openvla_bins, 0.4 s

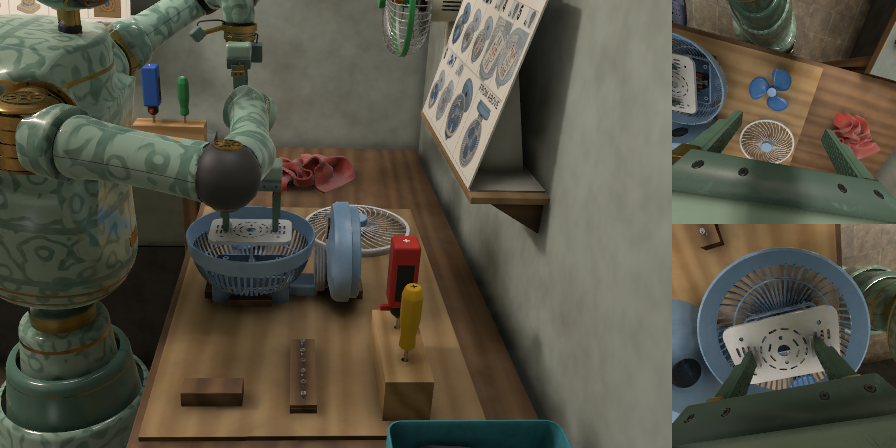R -155 -1 1269, -4 91 42, -100 -2 -7, 78. L -197 -262 1449, -3 90 43, -6 -43 90, 110. Base. Camera 700, 4 -90 -43

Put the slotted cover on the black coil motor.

128 136 132 128 128 128 167 128 128 128 128 128 128 255 128 128 128
